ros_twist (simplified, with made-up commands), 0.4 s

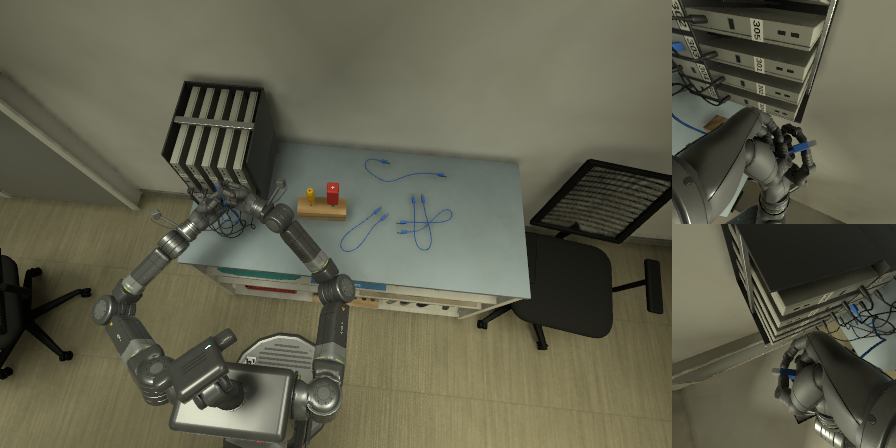R 613 173 363, 1 90 44, 61 35 -71, 0, tips 17 36 106, 20 56 110, 6 44 60, -10 42 55, -22 42 51. L 604 153 335, 40 -75 52, -80 -1 60, 0, tips 19 -44 102, 19 -60 103, 7 -43 69, -10 -40 62, -21 -40 56. Base. Camera 153 -239 1354, 35 3 -93, 10 -99 1

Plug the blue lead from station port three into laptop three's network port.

right_twist: {linear: {x: 0.000, y: 0.000, z: 0.000}, angular: {x: 0.00, y: 0.00, z: 0.00}}
right_gripper: {position: 0.000}
right_thumb: {thumb_x: 0.000, thumb_y: 0.000, thumb_z: 0.000}
right_index: {index_x: 0.000, index_y: 0.000, index_z: 0.000}
right_middle: {middle_x: 0.000, middle_y: 0.000, middle_z: 0.000}
right_ring: {ring_x: 0.000, ring_y: 0.000, ring_z: 0.000}
right_little: {little_x: 0.000, little_y: 0.000, little_z: 0.000}
left_twist: {linear: {x: 0.000, y: 0.000, z: 0.000}, angular: {x: 0.00, y: 0.00, z: 0.00}}
left_gripper: {position: 0.000}
left_thumb: {thumb_x: -0.002, thumb_y: -0.006, thumb_z: 0.000}
left_index: {index_x: -0.001, index_y: 0.013, index_z: 0.001}
left_middle: {middle_x: 0.000, middle_y: 0.001, middle_z: 0.001}
left_ring: {ring_x: 0.000, ring_y: 0.001, ring_z: -0.001}
left_little: {little_x: 0.000, little_y: 0.000, little_z: 0.000}
cmd_vel: {linear: {x: 0.000, y: 0.000}, angular: {z: 0.000}}
